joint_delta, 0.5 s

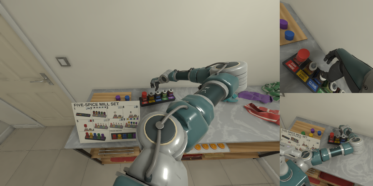R joints 80 126 -112 92 82 -22 18, 166 -706 156, 0 -3 -100, 72 -70 2, 34, tips 15 23 124, 24 74 126, 6 70 124, -10 41 61, -22 40 55. Torso joints 847. Base. Head -70 45. Camera 75 -83 711, 24 -67 -71, -94 -34 0

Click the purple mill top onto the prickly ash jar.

R507386528517426458572519t500490500i500508500m500511501r500500503l500499505 B500500500 E500500
